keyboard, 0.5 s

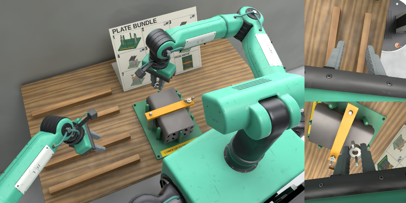R 43 835 635, 0 100 -1, -84 1 53, 20. L -162 919 437, 46 87 19, 39 0 -92, 41. Base. Camera 1100, 2 83 56, 100 -3 0

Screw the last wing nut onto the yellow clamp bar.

R> a14 f85 s25 q13 x20
